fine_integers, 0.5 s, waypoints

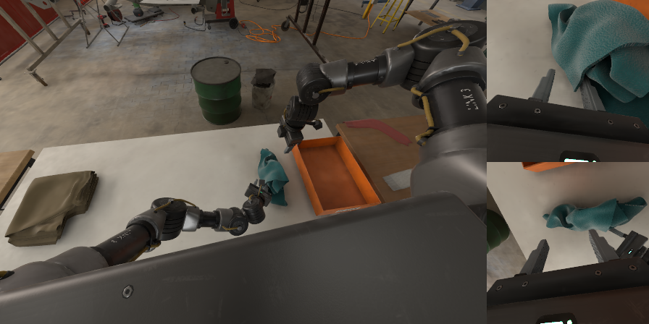R 503 -270 244, 17 0 -99, -99 0 -17, 70. L 425 -170 39, 72 -39 -57, -59 -78 -21, 44. Base. Head -12 58. Camera 118 -15 777, 52 -11 -85, -21 -98 0
50300,-27015,24377,-21368,21323,-1875,6991,42532,-16952,3864,25083,-9970,13940,4434,0,0,0,-2091,10107

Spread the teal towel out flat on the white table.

50296,-26998,24380,-21369,21323,-1874,6991,43009,-17171,3585,25078,-9964,13925,4435,-2,0,-2,-2070,10107
